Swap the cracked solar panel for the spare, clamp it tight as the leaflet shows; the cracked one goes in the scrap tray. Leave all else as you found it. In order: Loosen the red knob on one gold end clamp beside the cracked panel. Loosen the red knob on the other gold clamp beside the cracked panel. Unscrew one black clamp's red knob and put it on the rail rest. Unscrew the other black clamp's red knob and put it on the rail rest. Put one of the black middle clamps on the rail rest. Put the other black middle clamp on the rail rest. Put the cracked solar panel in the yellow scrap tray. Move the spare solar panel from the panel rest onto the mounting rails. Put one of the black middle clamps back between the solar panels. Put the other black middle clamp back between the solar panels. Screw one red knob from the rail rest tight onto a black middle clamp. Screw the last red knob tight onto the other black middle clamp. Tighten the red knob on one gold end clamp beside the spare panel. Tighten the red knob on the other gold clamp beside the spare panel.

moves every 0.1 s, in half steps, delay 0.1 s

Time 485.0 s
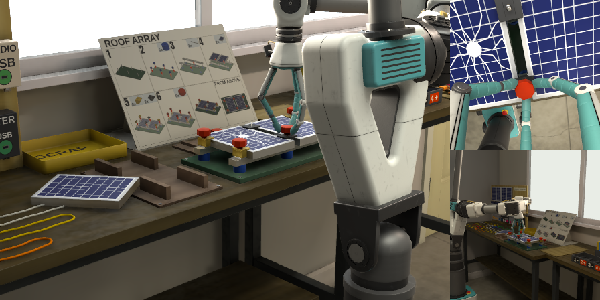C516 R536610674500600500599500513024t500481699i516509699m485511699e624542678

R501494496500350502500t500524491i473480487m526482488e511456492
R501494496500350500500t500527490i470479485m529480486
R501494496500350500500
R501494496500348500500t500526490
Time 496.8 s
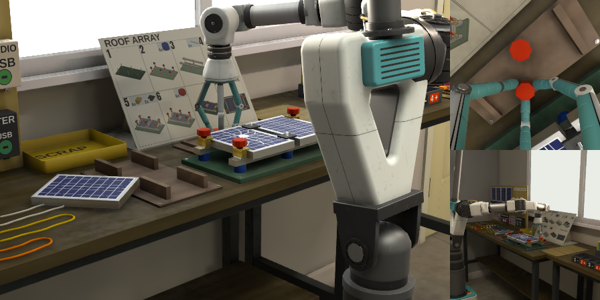C516 R497625711500600500588500453026t500482699i515512699m483511699e582542683

Rt500498500i501501500m499501500
Rt500498500i501501500m499501500
Rt500494500i506503500m496503500
Ri506502500m496502500
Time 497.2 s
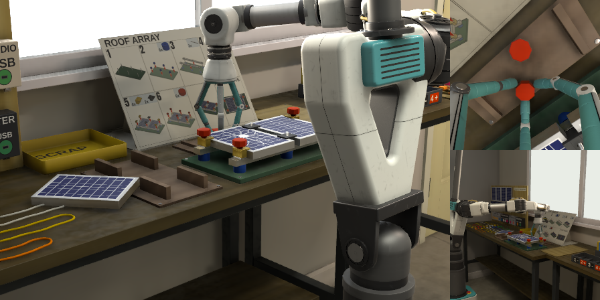C516 R497626711500600500588500453030t500479699i517513699m481512700e582542683

Rt500496501i505501500
hold
Rt500499500i501499500m499500500
Rt500499500
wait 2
R501482496
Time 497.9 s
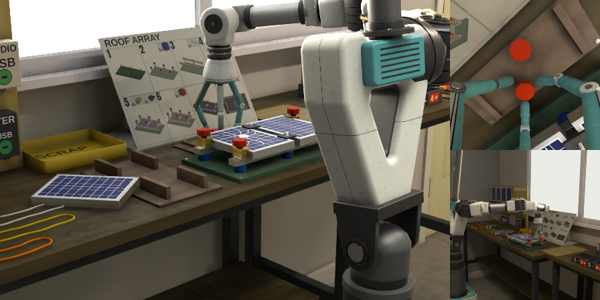C516 R497626711500600500588500453042t500473700i524514700m476514700e582542683

R501466496
R501444496
R501432496
R500428498
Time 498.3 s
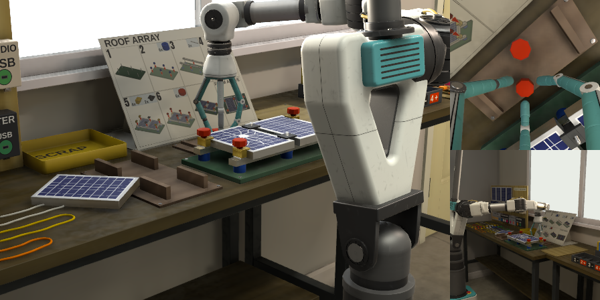C516 R497622710500600500588500453042t500472700i524514700m476514700e582541683

R498428498
R499438496
R501444494500498500500
R512456488502496498500
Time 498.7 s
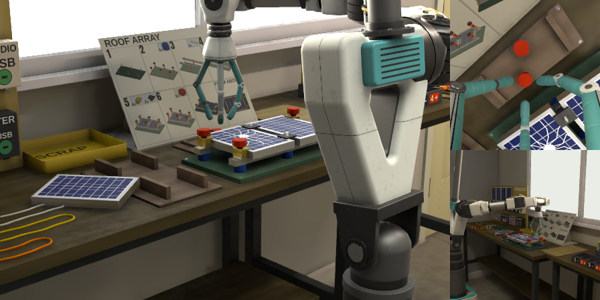C516 R497611711500600500588500453042t500472700i524514700m476514700e582536683

R527464480505492495500
R554474462510486489500
R577482447513482484500
R590492439515478480500e565480498
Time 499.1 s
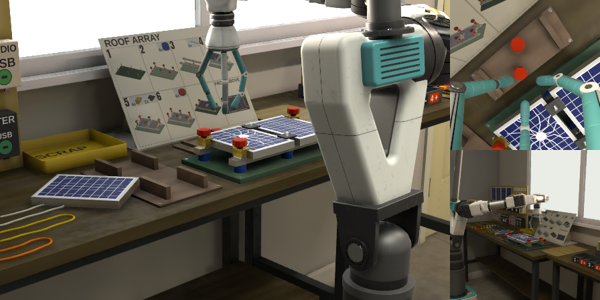C516 R502604707503600503591498458042t500472700i524514700m476514700e588532682

R590502441515480480500e557480497
R570512454511484483500
R545522468506488489500
R523530483
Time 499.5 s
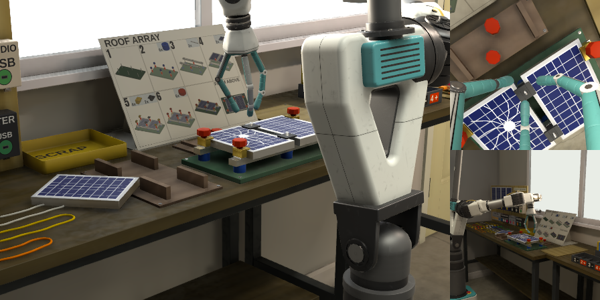C516 R515605700511599512594493466042t500472700i524514700m476514700e596529682

R509538491
R503538496500500498500
R501536496
R499522496
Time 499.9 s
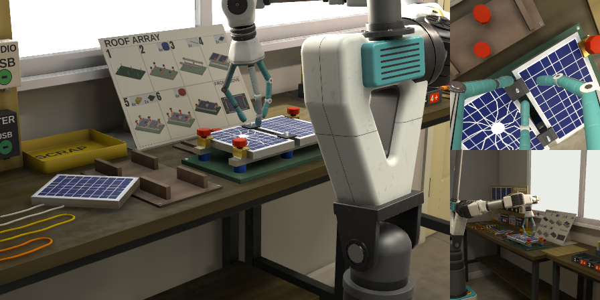C516 R519610698514598513595491469042t500472700i524514700m476514700e597531682

hold
hold
Rt500503500i497499500m503498500
R500498498t500505500i496497500m505497500
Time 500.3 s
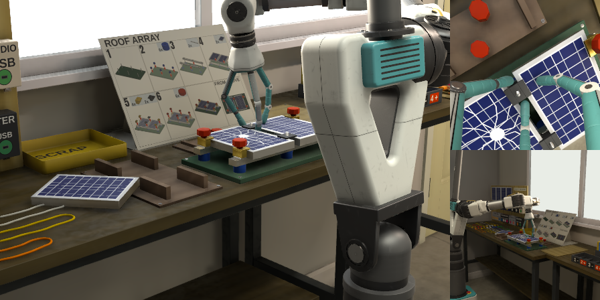C516 R518613698514598513595491469042t500473700i524514700m476514700e597533682

Rt500505500i496497500
Rt500505499i495497499m506497499
Rt500514496i483490494m517490494
Rt500523492i473485489m528483488
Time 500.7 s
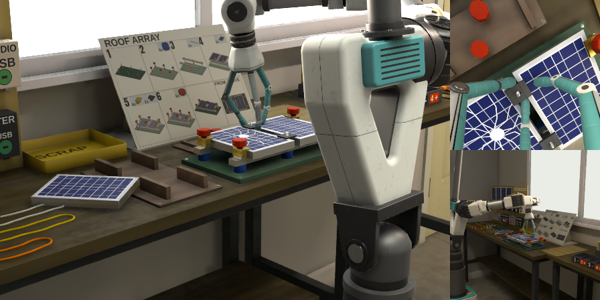C516 R518614698514598513595491469032t500477700i518510699m481512700e597533682

Rt500519494i480489492m523484490
Rt500513496i497498499m515486493
Rt500508498i503502502m510489496
Rt500505499i507504503m506490497
Rt500504499i509506503m503491498
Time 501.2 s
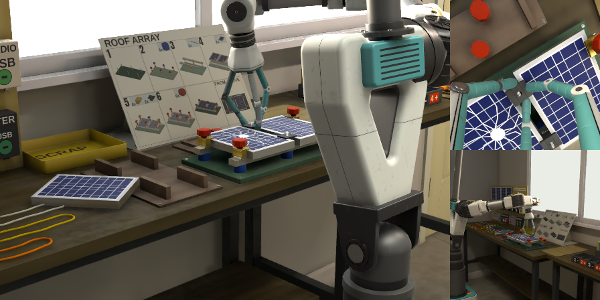C516 R518613698514598513595491469021t500479699i507504695m483512699e597533682

Rt500503499i509506503m501493498
Rt500503499i503502501m502495499
R499492496t500507498i495497499m508492497
R499480496t500513496i487492495m516488494
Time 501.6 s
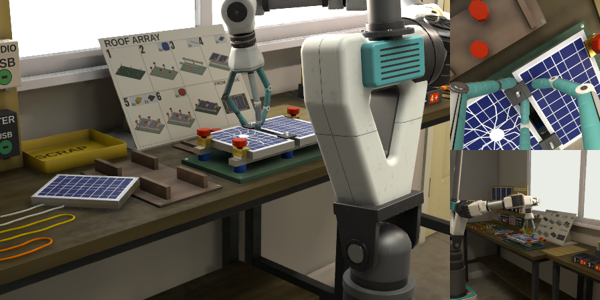C516 R519614698514598513595491469030t500477699i516509698m480511699e597533682

R499468496t500520493i480488491m525483489
R500458498t500518494i487492494m521483491
R500452498t500516496i495497499m518483493
R501448496t500514497i497498500m514483494
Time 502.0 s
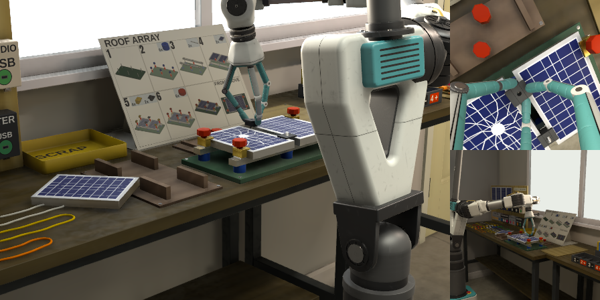C516 R518609698514598513595491469020t500479698i506504695m483512699e597531682

R492448499500502500500t500512497i498499500m513484494
R479454507500506500500t500510498i502501501m509485496
R457462520500512500500t500507498i505504502m506487497
R428472535500518500500t500505499i508505503m504490498
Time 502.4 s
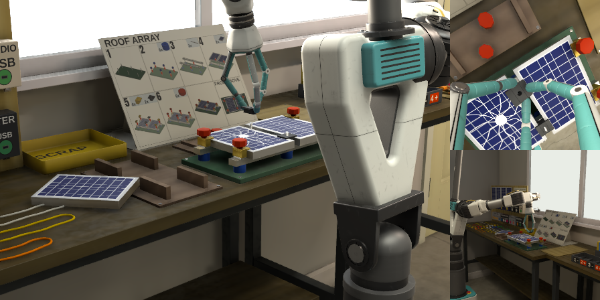C516 R516601700514598512594491466022t500479699i508505696m482512699e594528681

R402484548500522500500t500504499i508505502m504493498
R382496559500524500500t500503500i504501501m504496499e363500485
R378510558502524500500e353514480
R386520555502524500500t500508498i495497498m509492497e359522472
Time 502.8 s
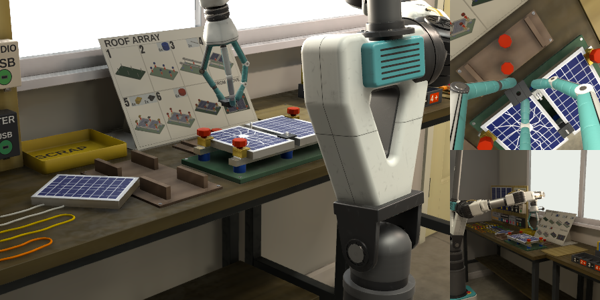C516 R499600708516598509589490455029t500477700i515509698m481512700e574528680

R408530543504520501500
R439540531504516501500t500506498i498499499m506493497
R465550517t500504499i503501501m504494498
R485556508t500503500i504502502m503495499
